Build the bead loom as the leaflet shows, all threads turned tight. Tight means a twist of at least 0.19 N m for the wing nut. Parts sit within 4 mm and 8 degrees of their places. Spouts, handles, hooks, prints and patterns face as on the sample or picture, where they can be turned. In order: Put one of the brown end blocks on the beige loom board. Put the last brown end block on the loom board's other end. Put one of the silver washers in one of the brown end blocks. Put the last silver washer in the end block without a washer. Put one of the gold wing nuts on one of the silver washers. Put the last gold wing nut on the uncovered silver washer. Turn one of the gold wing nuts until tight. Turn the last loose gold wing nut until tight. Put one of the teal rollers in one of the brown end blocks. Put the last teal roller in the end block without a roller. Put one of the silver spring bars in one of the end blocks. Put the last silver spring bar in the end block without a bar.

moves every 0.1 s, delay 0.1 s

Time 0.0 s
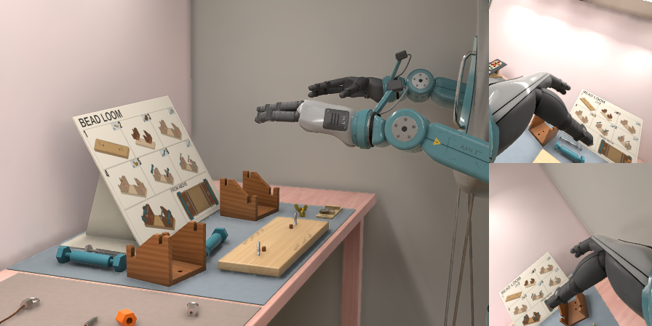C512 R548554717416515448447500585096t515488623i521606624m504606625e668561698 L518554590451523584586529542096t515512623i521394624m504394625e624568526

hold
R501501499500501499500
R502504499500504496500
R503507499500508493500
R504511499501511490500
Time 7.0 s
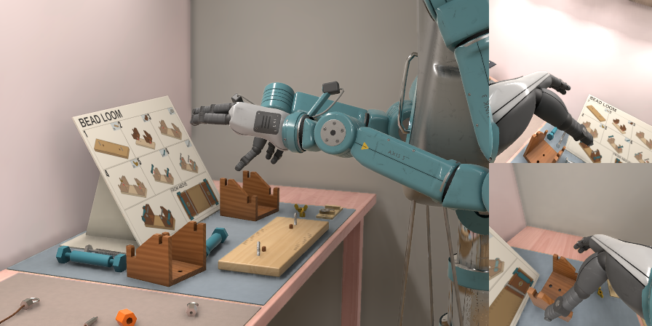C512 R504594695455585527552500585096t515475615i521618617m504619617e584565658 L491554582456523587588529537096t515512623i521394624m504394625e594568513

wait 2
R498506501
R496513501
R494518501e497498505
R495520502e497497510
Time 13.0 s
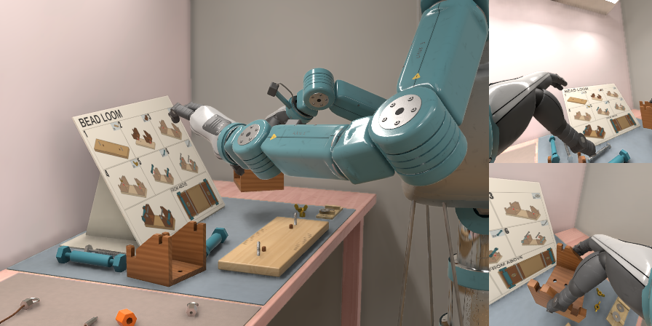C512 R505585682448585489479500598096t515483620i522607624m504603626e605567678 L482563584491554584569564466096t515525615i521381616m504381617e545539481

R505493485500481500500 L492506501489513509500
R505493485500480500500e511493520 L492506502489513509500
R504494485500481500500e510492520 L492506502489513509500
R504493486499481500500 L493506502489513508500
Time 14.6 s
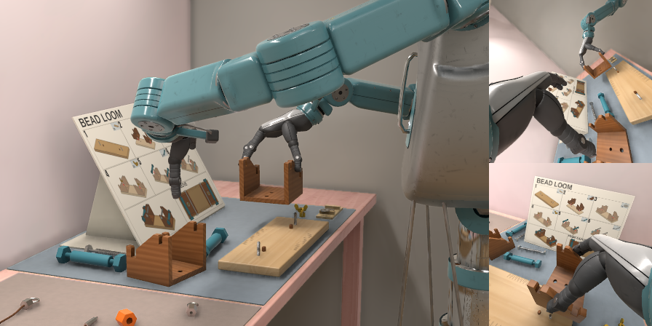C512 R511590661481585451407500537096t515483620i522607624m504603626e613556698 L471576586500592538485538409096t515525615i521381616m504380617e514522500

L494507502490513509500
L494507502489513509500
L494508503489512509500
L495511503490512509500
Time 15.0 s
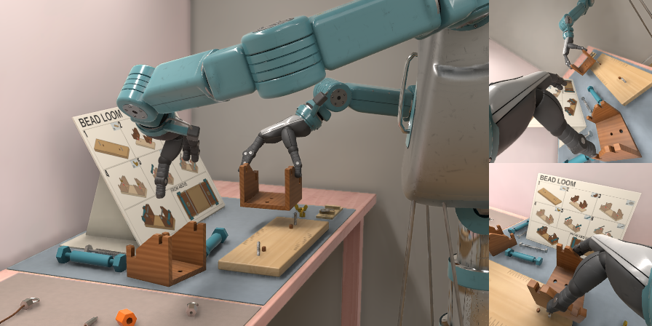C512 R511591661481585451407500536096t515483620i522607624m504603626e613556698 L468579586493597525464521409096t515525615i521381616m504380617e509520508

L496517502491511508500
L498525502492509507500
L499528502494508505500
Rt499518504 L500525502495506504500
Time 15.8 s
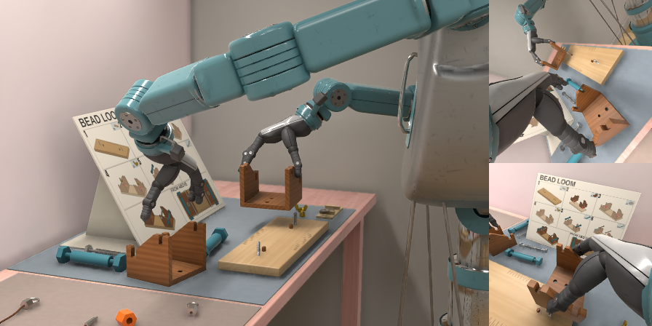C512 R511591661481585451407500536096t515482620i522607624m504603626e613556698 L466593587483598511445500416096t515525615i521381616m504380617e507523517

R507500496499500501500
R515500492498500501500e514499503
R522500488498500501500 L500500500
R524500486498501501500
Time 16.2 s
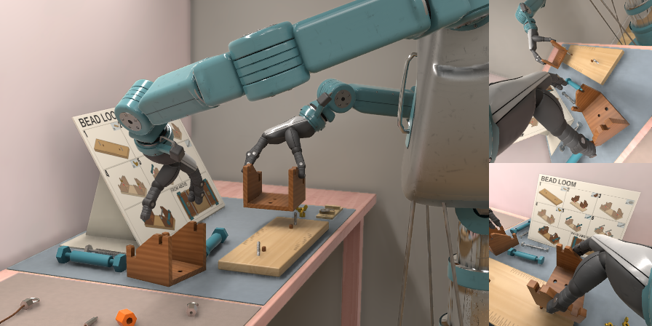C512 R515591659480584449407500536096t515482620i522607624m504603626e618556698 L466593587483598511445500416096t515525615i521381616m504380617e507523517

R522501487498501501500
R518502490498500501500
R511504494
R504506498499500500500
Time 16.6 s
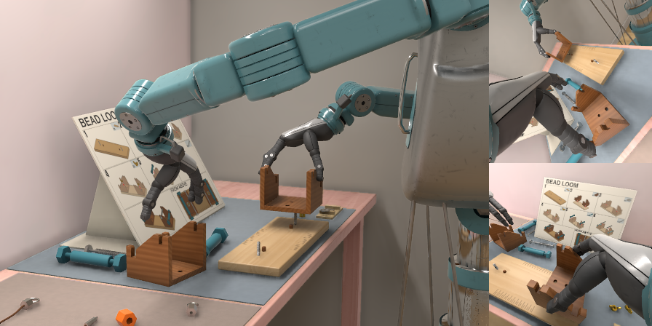C512 R524592654479582448407499537096t515482620i522607624m504603626e625557697 L466593587483598511445500416096t515525615i521381616m504380617e507523517

R501506499
R500506500
R500505500
R500504500
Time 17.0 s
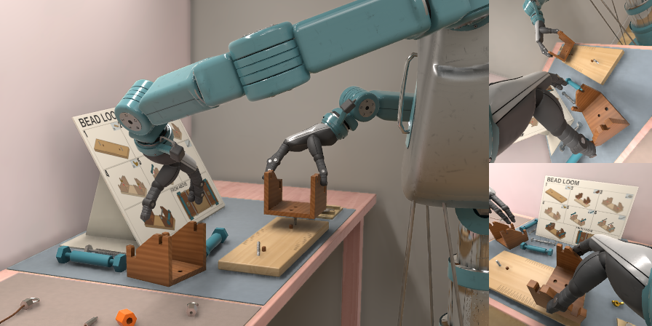C512 R524594654479582447407500537096t515482620i522607624m504603626e626557696 L466593587483598511445500416096t515525615i521381616m504380617e507523517

R500503500
hold
hold
Rt500518504m500488501
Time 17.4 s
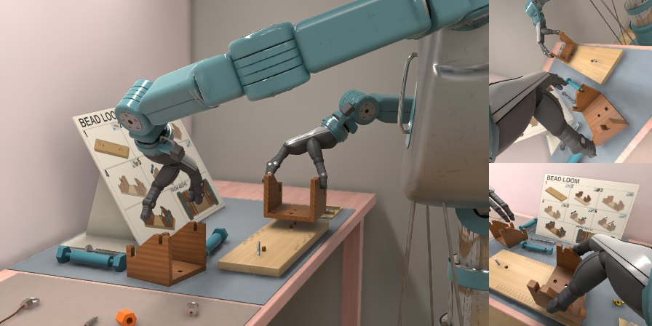C512 R524595654479582447407500537096t515482620i522607624m504603626e626558696 L466593587483598511445500416096t515525615i521381616m504380617e507523517

hold
R500502500
R500506500
R500510500
R500511500
R500510500
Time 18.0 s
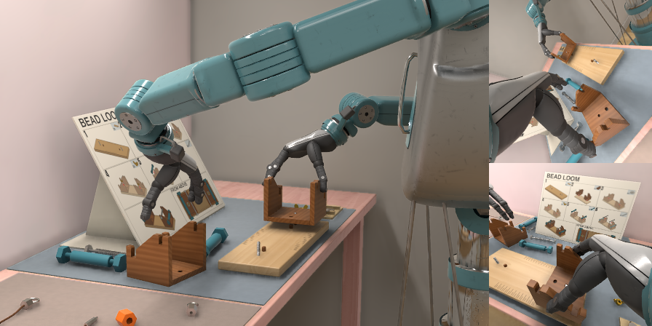C512 R524598654479582447407500537096t515482620i522607624m504603626e626558695 L466593587483598511445500416096t515525615i521381616m504380617e507523517

R500507500
R500504500
hold
hold
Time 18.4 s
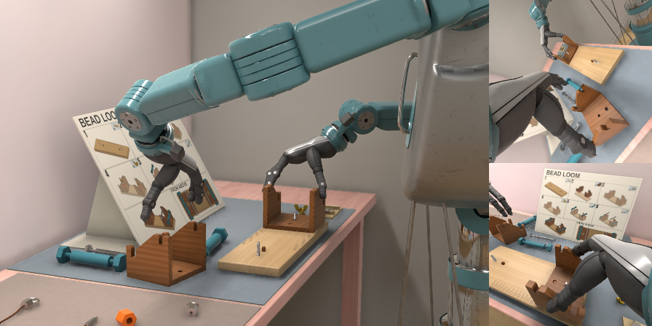C512 R524600654478582447407499537096t515483620i521604625m504603626e626558695 L466593587483598511445500416096t515525615i521381616m504380617e507523517

hold
Rt499514503i500490503m500490501
Rt500505501i500496501m500496500
Rt500499500i500501500m500501500
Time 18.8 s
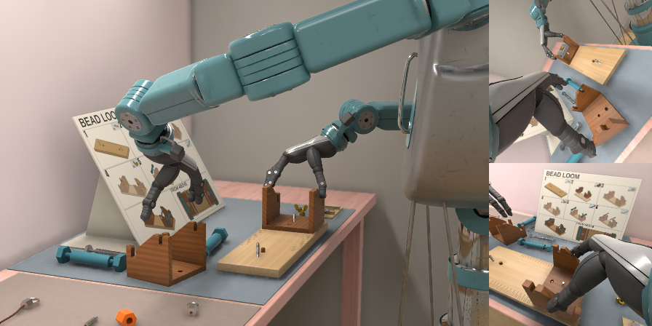C512 R524600654478582447407499537096t515483620i521603625m504603626e626559695 L466593587483598511445500416096t515525615i521381616m504380617e507523517

Rt500498499i500501500m500501500
Rt499498499i500501500m500501500
Rt499498498i500502499m500502499
Rt499496497i499506496m500506497
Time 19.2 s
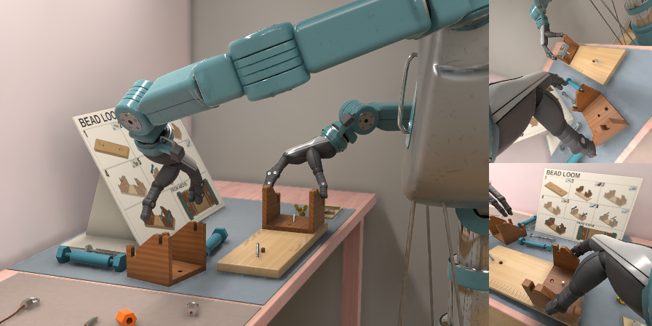C512 R524601654478582447407499537096t516480619i522606624m505605626e626559695 L466593587483598511445500416096t515525615i521381616m504380617e507523517

Rt501493495i499516491m500512493
Rt497496497i500511493
R500500500t500499499i500507496m500508495
Rt500502501
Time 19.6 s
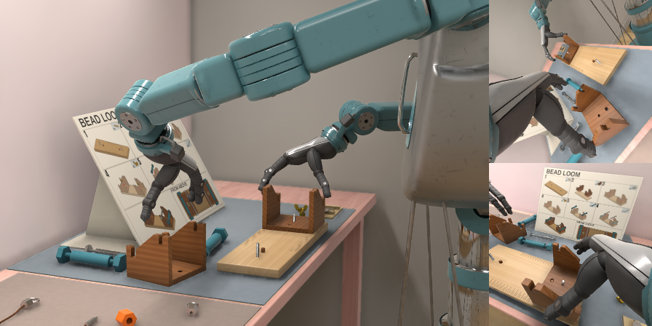C512 R524601654479582447407500537096t514474615i521618617m505616619e626559694 L466593587483598511445500416096t515525615i521381616m504380617e507523517

hold
hold
hold
R501495501 L499507500
R502488503 L498514500
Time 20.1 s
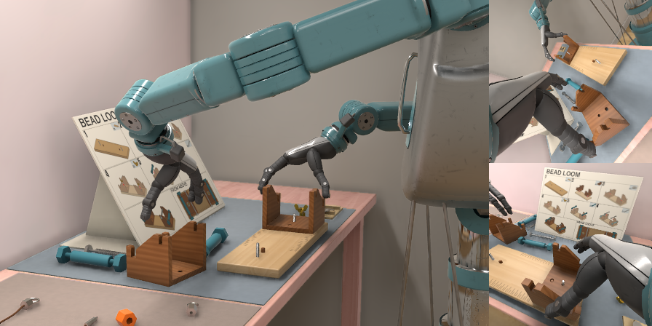C512 R524601654479582447407500537096t515477616i521618617m505618618e626559695 L466593587483598511445500416096t515525615i521381616m504380617e507524518

R502481506 L499519501
R502477507 L499520501
R502477507 L498520501
R502482505 L498519501
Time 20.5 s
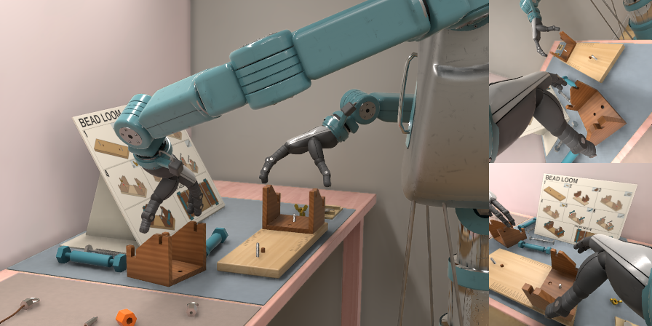C512 R525594656478582447407500537096t515477616i521618617m505618618e627556698 L465600587483598511445500416096t515525615i521381616m504380617e507527521

R501489503 L498515501
L500511501
L500505501
hold
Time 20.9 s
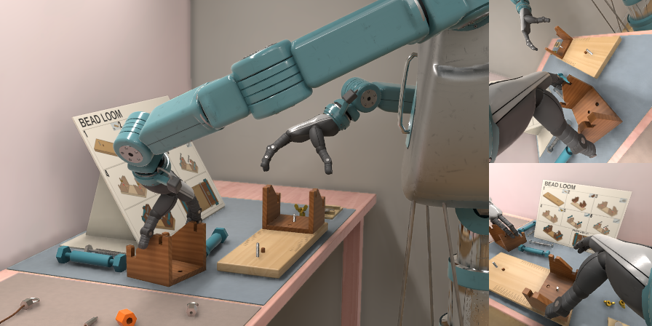C512 R526589657479582447407500537096t515477616i521618617m505618618e627554700 L465607588483598511445500416096t515525615i521381616m504380617e508531525

hold
Lt500499501i500504503m500503502
Lt500496503i500507504m500505503
Li500507504m500505503
Lt500496502i500502501m500505503
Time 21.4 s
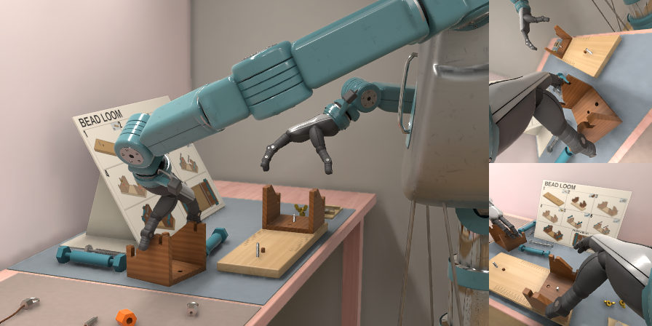C512 R526589657479582447407500537096t515477616i521618617m505618618e627554700 L465607588483598511445500416096t515523617i521385619m504384619e508530525

Lt500501500m500505503
Lt500502498
Li500501500m500505503
Lm500504502
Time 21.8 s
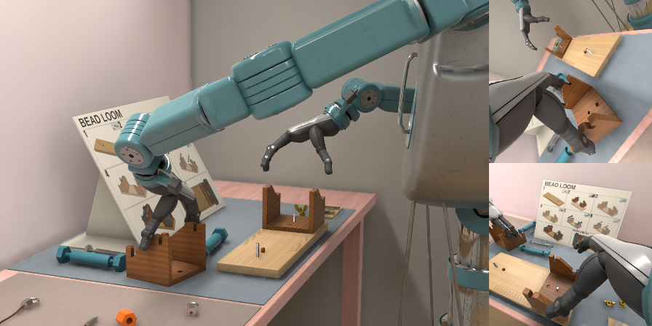C512 R526589657479582447407500537096t515477616i521618617m505618618e627554700 L465607588483598511445500416096t515524617i521385619m504389623e508530525

Lm500505502
Li500499500m500505501
Lm500504501
Lm500503501
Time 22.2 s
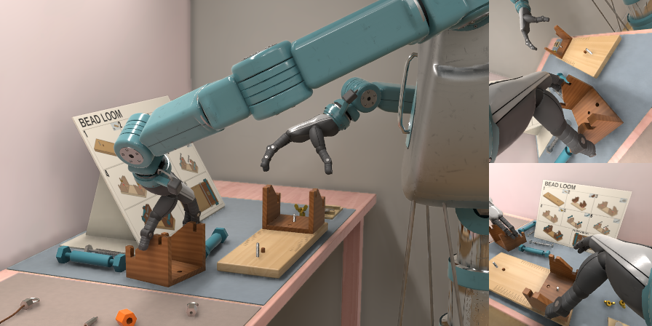C512 R526589657479582447407500537096t515477616i521618617m505618618e627554700 L465607588483598511445500416096t515524616i521385619m504394625e508530525

Lt500496502i500503501m500503501
Lt501488505i500509503m500506501
Lt501480507i500514504m500509501
Lt501482506i500513504m500509501
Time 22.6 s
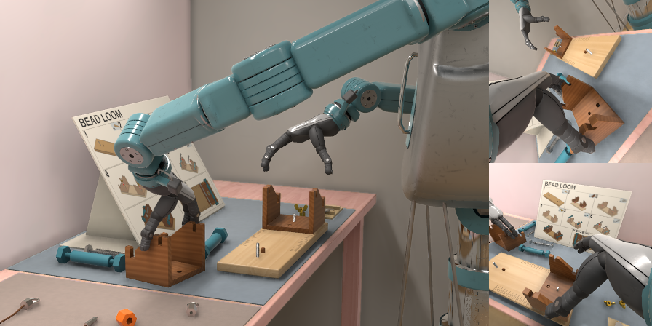C512 R526589657479582447407500537096t515477616i521618617m505618618e627554700 L465606588483598511445500416096t515517619i521391621m504396626e508530525

Lt500484505i500512504m500512501
Lm500513501
hold
L500502499t499485503
hold
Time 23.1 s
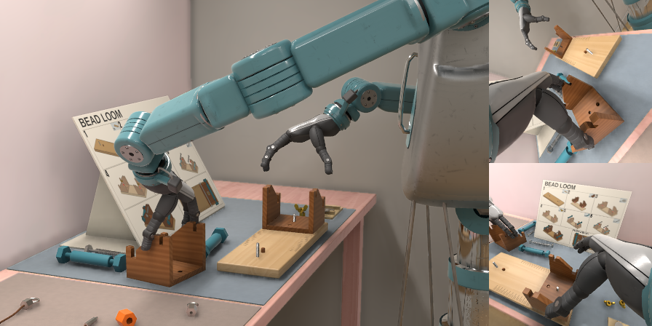C512 R526589657479582447407500537096t515477616i521618617m505618618e627554700 L465606588482598510445499416096t515515621i521390621m504395626e508530525

hold
Ri500499500m499499501 Lt499488503i500514504
Rt500502502i498496503m499488503
Rt502506504i496492505m500449493
Rt500510506i495490506m502431469
Rt501510505i496491504m502442456
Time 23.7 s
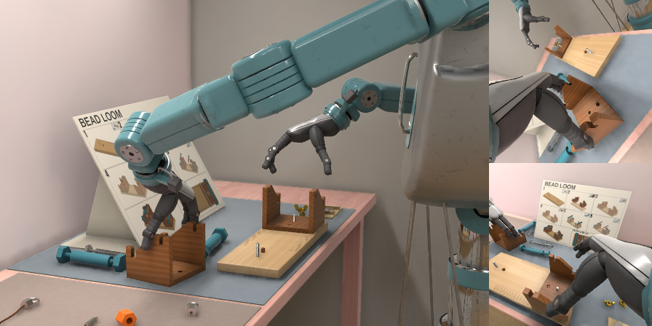C512 R526589657479582447407500537095t516481620i518611621m504571613e627554700 L465606588482598510445499416096t515517620i521391621m504396626e508530525

Rt499507503m502473467
Rm501493485
Rm500498493
hold
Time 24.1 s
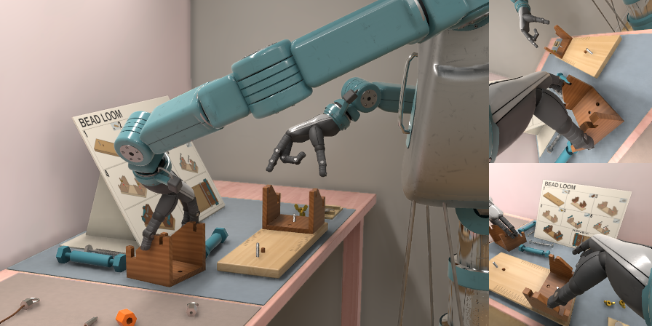C512 R526589657479582447407500537072t516488623i515606623m506544579e627554700 L465606588482598510445499416096t515517620i521391621m504396626e508530525

Lt500488503m500514501
R500499500m500500498 L500501499
R500492500 L500496499
R500485500 L500488499
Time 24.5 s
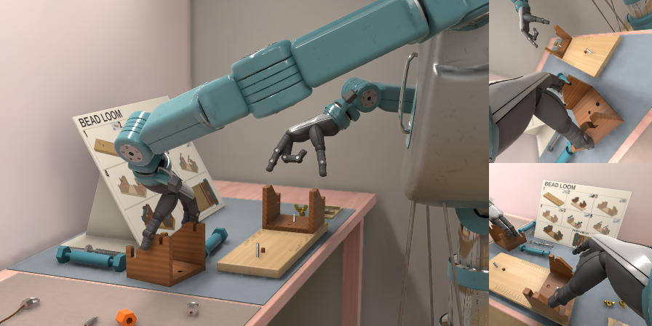C512 R526588657479582447407500537072t516488623i515606623m506544574e627554700 L465606588483598510445499416096t515517621i521391621m504396626e507530524

R500482500 L500477500
R500484500 L500469501501500500500t498489502i499513504
R500490500 L500469500
L500476500
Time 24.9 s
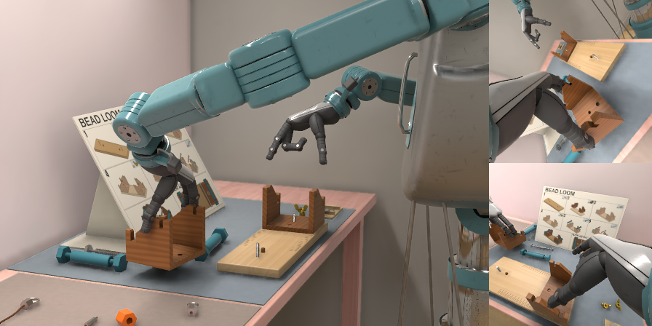C512 R526582657479582447407500537072t516488623i515606623m506544574e626553702 L465595588482598511445500416096t516516621i521391621m504396626e506525519

L500486500
Lt496490502m501515501
hold
hold
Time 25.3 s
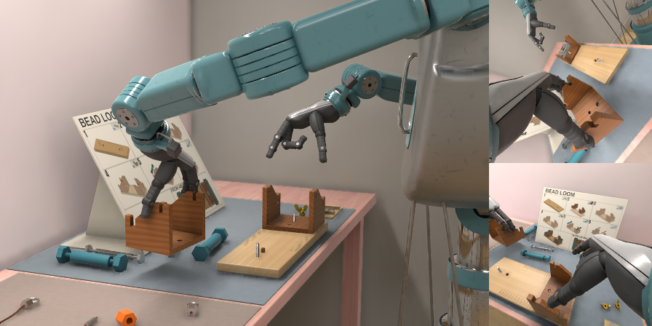C512 R526582657479582447407500537072t516488623i515606623m506544574e626553702 L464592587483598511445500416096t516517620i521391621m504396626e506523518

R500498500 L500498500
R500491500e501495496 L500491500e502494500
R500482500e503489492 L500482500e503486501
R501476500e503485490 L501475500e504480502
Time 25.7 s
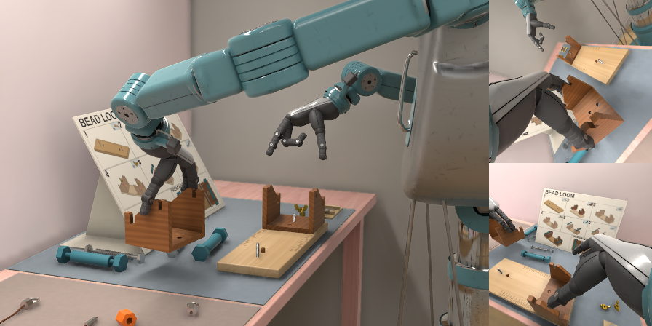C512 R525578657479582447407500537072t516488623i515606623m506544574e626550701 L464588588483598511445500416096t515517620i521391621m504396626e507520518

R501475500e502484491 L501474500e504479501
R500476500e501484492 L500475500e503480501
R499480500e501485492 L500479500e503482503
R500487500e503487491 L500488500e503487505
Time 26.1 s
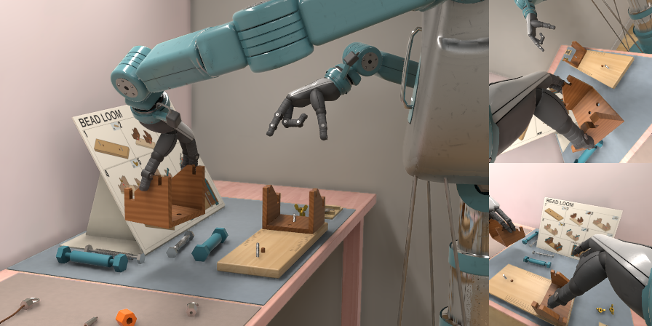C512 R525568657479582447407500537072t516488623i515606623m506544574e627544697 L465578588483598511445500416096t515517620i521391621m504396626e508512519

Re503495493
hold
L500500500
hold
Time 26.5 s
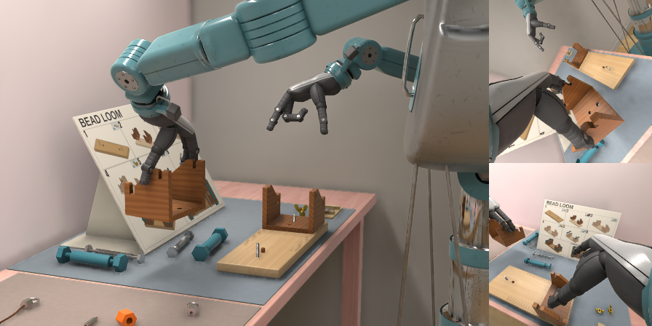C512 R526567657479582447407500537072t516488623i515606623m506544574e627543695 L465577588483598511445500416096t515517620i521391621m504396626e509511520

R500500500
Li500514504
R500500500
R500497500 L500497500
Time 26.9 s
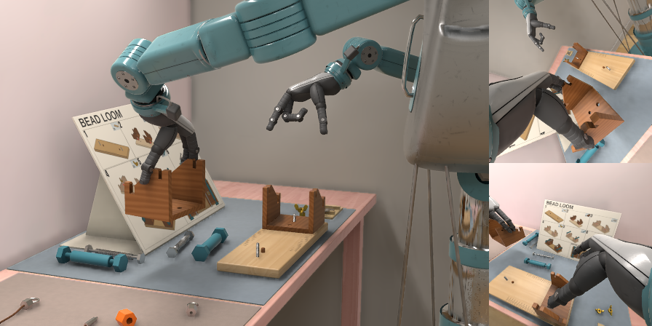C512 R526567657479582447407500537072t516488623i515606623m506544574e627543695 L465577588483598511445500416096t515517620i521391621m504396626e509511520

R500491500e501493497 L500490500e501492500
R500483500e501485495 L500482500e502484502
R500477500e501479496 L500476500e502478502
R501473500e500479498 L501473500e502477500
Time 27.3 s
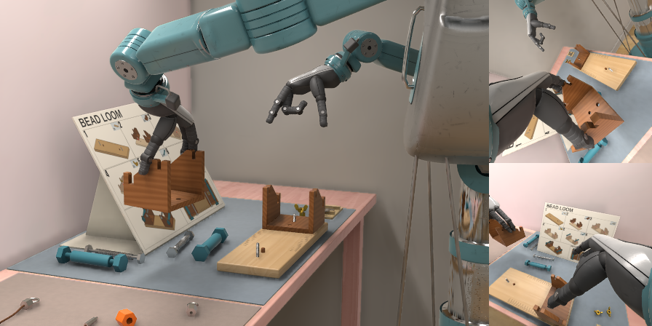C512 R526560657479582447407500537072t516488623i515606623m506544574e627537694 L464570588483598511445500416096t515517620i522392621m504396626e509505521

R500473500e499480498 L500473500e501477500
R500476500e500480498 L500476500e501478501
R500479500e501480498 L500479500e501479502
R500480500e501480498 L501480500e502480502
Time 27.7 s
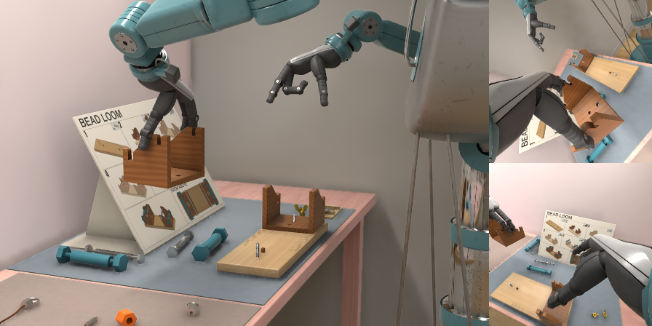C512 R526550657479582447407500537072t516488623i515606623m506544574e627529693 L465560588483598511445500416096t515517620i522392621m504396626e510496521

R500480500e501480498 L500479500e501479501
R500479500e501480498 L500478500e501479501
R500479500e501480497 L500478500e501479501
R500480500e501480497 L500479500e501479502
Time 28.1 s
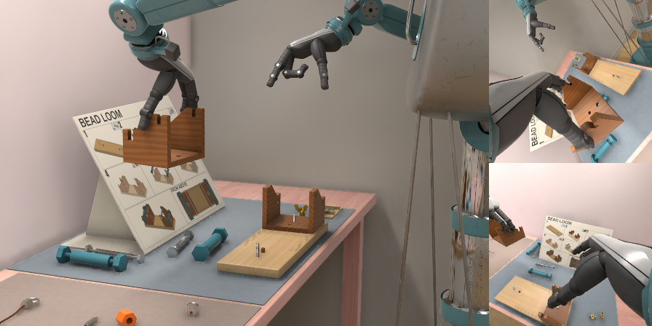C512 R526541657479582447407500537072t516488623i515606623m506544574e627521692 L465551588483598511445500416096t515517620i522392621m504396626e510487521

R500483500e502480497 L500483500e501480503
R500490500e502485496 L500490500t498490502i499515504m500515501e501486503
Le501495502
hold
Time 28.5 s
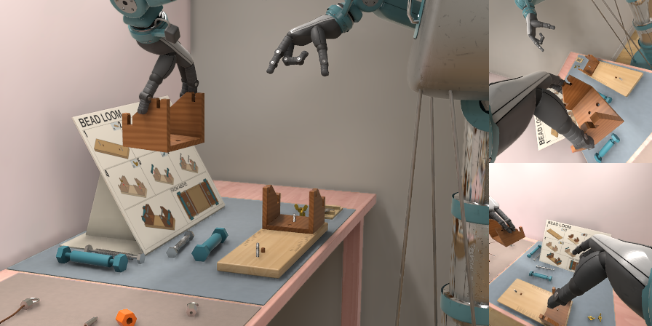C512 R526537657479582447407500537072t516488623i515606623m506544574e628515691 L465547587483598511445500416096t515517620i521392622m504396626e511481523

hold
hold
hold
hold
hold
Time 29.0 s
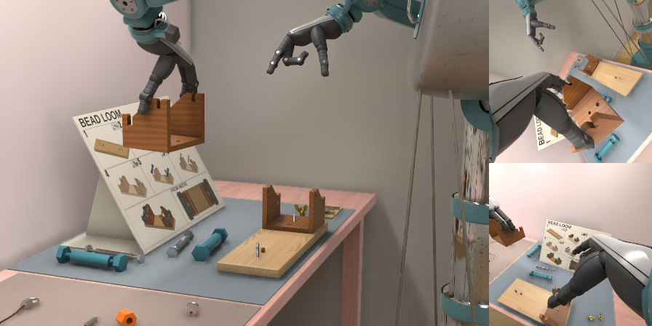C512 R526537657479582447407500537072t516488623i515606623m506544574e628515691 L465547587483598511445500416096t515517620i521392622m504396626e511482523

Le497493499
Le495486499
Le494484500
L500499500e495484501
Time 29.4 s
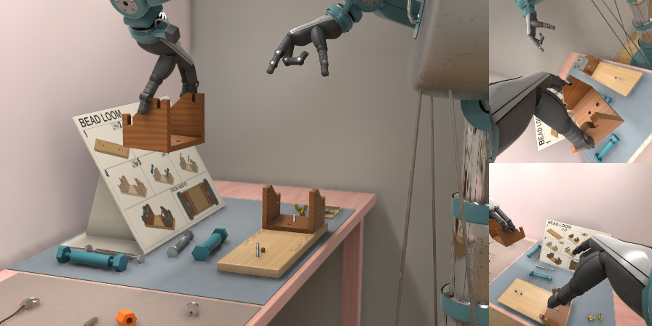C512 R525537657479582447407500537072t516488623i515606623m506544574e628515691 L465547588483598511445500416096t515517620i521392622m504396626e509477523

L500499500e495484501
Le495485502
Le495485503
Rt500502501i500498501 Le496485504
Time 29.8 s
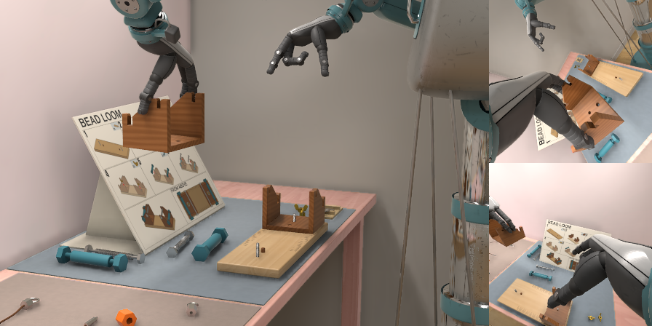C512 R525537657479582447407500537072t516488623i515606623m506544574e628515691 L465547588483598511445500416096t515517620i521392622m504396626e507471524

R502504503501500500500t500511501i500487502 L502500500500498500500
R505512508503500499500t500515501i500482498 L504502500500495500500
R509523515506500497500t500514499 L508505500500490500500
R512533521509500497500t500510494i500490490 L510507501500486500500
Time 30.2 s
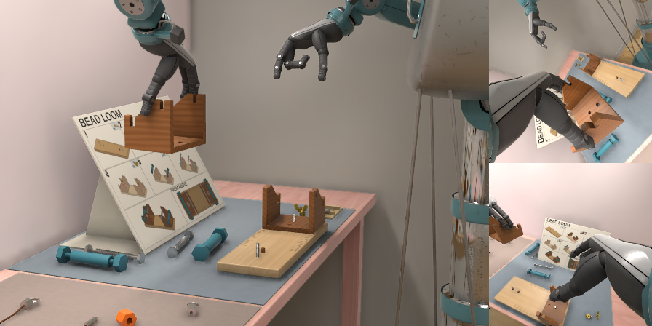C512 R527540659479584449407500537052t516500624i515590624m506544574e629515691 L466548588482598510450500414096t515517620i521392622m504396626e507469523

R514540526511500496500t500511487i501490484 L513508502500483500500
R515543527511500496500t500511484i501489487 L514509502500482500500
R516543528511500496500t500510487i501490492 L514509501500482500500
R516544528511500495500t501512493i501491498 L514509502500482500500
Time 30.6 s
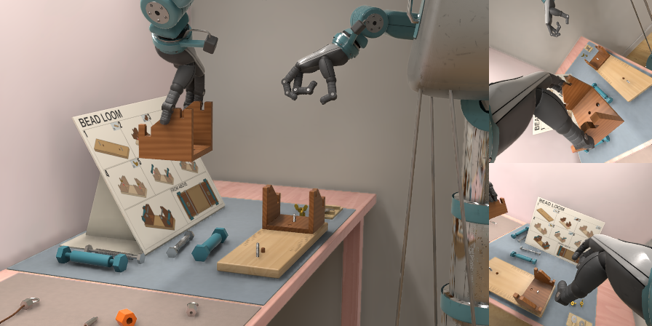C512 R534559672485592464407499537030t516515609i516576608m506544574e636513693 L471552588480598505475500403096t515517620i521392622m504396626e508466515

R516543528512500495500t500503498i500499499 L514509502500481500500
R516543528512500496500t501507498i501494498m500500498 L515510503501481500500
R513537523510500497500t500502500i500498500m501500500 L513507503501484500500
R510528517507500497500 L509504502501489500500
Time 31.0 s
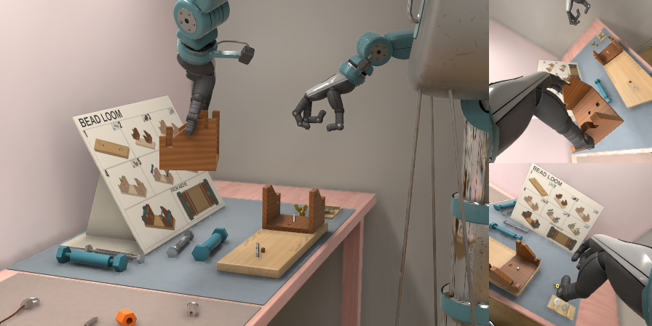C512 R540577683491597479407499537019t517523606i517570607m506544573e638513692 L477556589479598500500500400096t515517620i521392622m504397626e506456521

R507520513505500497500t500501500m500500501 L504503501500491500500e497489515
R506517511505500498500i500498499 L503504501500492500500e500500502
R506518511505500498500t500500499i500499500 L505505499499491500500e501506496
R510527516507500498500t500501500i500501500 L509508498499487500500
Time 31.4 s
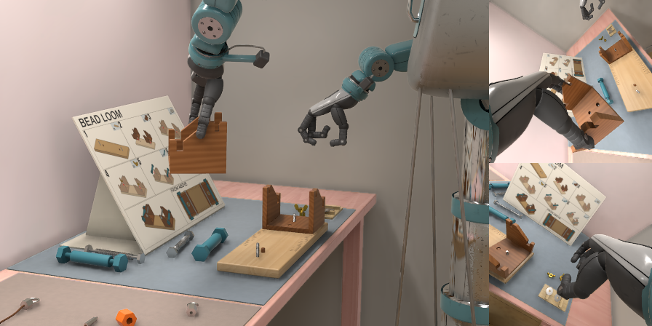C512 R543585689494599486407500536017t517524606i517568607m506544574e638514690 L479557589479598498512501401096t515517620i521392622m504397626e505454523

R513536523509500497500i500501500 L513510499499484500500
R513541523509500496500i500501500 L514510501500482500500e502516494
R510540519508500497500 L514510502500481500500e503521493
R506538512505500498500 L513509501500481500500e503521495
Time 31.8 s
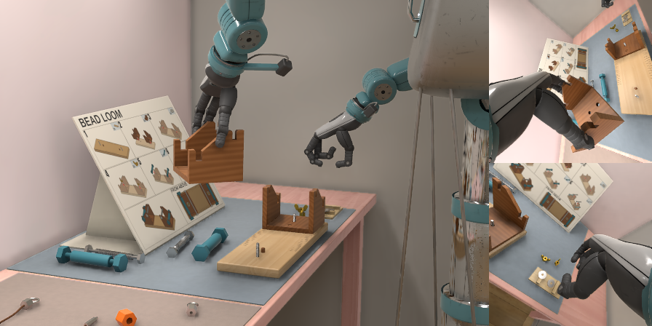C512 R548601698499600497407500536017t517525606i517570607m506544574e635517687 L484562589480598492536500407096t515517620i521392622m504397626e506461521

R503536506503500499500 L513509501500481500500e504522497
R501531502 L514510501500482500500e505525498
R501523500 L514510502500482500500e507529498
R500514500 L513509502500481500500e506526502
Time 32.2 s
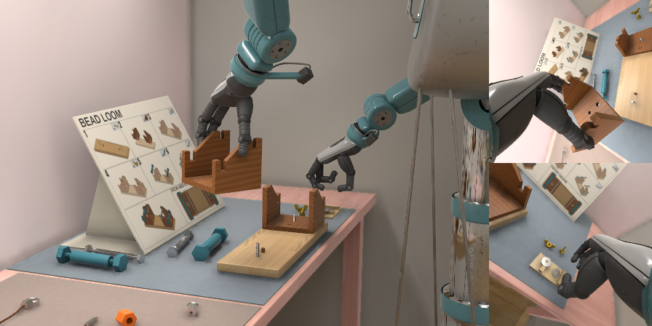C512 R549614699500600500407500536017t517525606i517570607m506544574e628520682 L490566589483598487560500420096t515517620i521392622m504397626e508471520

L513509501500481500500e505522507
L513510501500482501500e504519511
L513510502500482501500e504519513
L511513502500483500500e505519514
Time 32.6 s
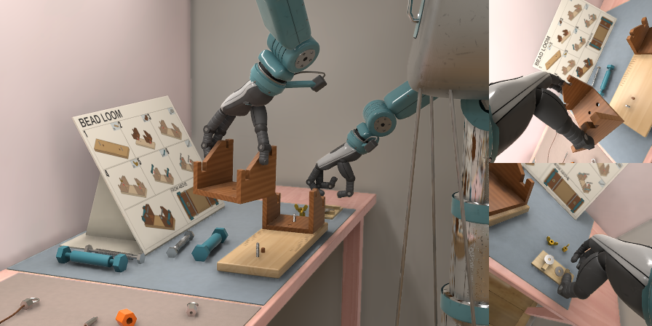C512 R549615699500600500407500536017t517525606i517570607m506544574e627521681 L496570589487598483579500439096t515517620i521392622m504397626e510480524

L509517501500484500500e506520514
L506523500500485500500e508522515
L503528500500487500500e510523516
L500527500500490500500e510520515
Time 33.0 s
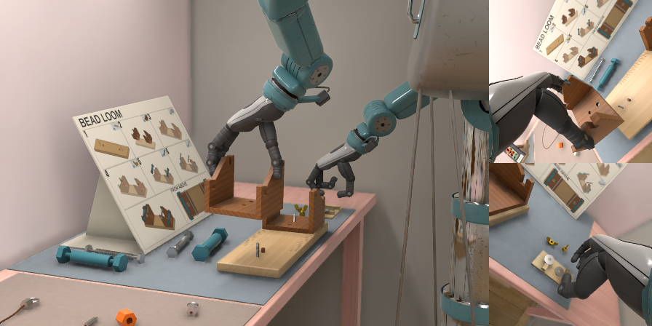C512 R549615699500600500407500536017t517525606i517570607m506544574e627521681 L498579589491598481591500458096t515517620i521392622m504397626e513489530

L500523501500492500500e508516512
L500513501
L500505500
hold
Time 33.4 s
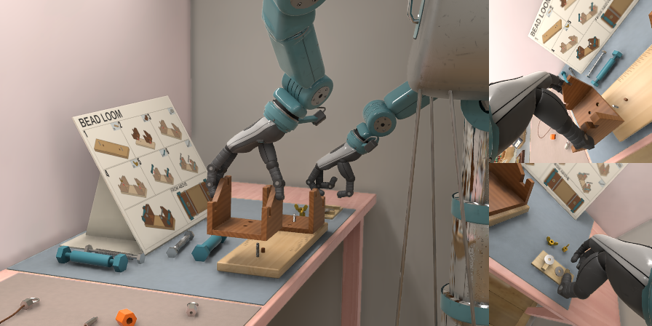C512 R549615699500600500407500536017t517525606i517570607m506544574e627521681 L498586590493598480593500464096t515517620i521392622m504397626e515493533

hold
L500499500500499500500
hold
hold
